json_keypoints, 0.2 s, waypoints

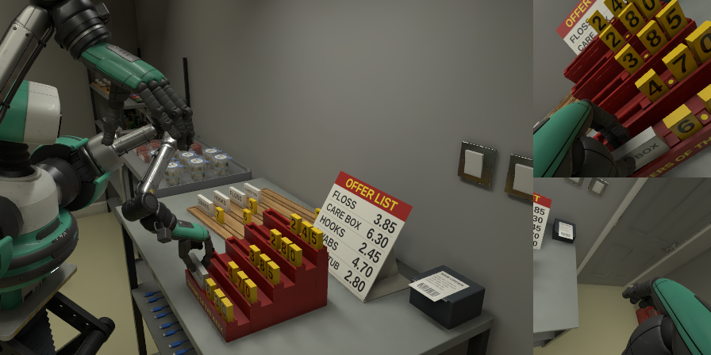R 455 -236 499, 0 0 -100, 100 0 0, 96, tips 15 -12 123, 21 106 124, 4 106 125, -13 107 122, -28 104 102. L 415 99 88, 3 12 -99, -81 -57 -10, 9, tips 15 -33 124, 23 -57 126, 6 -58 125, -10 -42 56, -22 -41 51. Base. Camera 698 -833 660, -11 93 -34, 99 11 -1
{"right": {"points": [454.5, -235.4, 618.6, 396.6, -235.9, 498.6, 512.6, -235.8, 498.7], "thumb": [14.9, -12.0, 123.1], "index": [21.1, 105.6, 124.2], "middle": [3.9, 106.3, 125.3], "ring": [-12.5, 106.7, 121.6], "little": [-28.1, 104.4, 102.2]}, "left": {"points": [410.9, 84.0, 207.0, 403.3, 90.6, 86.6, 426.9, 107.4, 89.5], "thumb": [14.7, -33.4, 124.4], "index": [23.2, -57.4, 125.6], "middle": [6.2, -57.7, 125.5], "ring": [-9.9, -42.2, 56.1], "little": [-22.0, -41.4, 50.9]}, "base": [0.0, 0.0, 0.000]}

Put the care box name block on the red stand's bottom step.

{"right": {"points": [454.8, -235.3, 618.8, 396.7, -235.4, 498.9, 512.7, -235.3, 498.7]}, "left": {"points": [403.7, 94.5, 201.1, 405.1, 96.3, 80.7, 421.2, 107.9, 82.7], "thumb": [17.0, -48.2, 119.9], "index": [22.7, -50.2, 123.1], "middle": [5.5, -50.1, 122.3], "ring": [-10.0, -41.5, 56.3], "little": [-21.4, -40.6, 51.6]}}
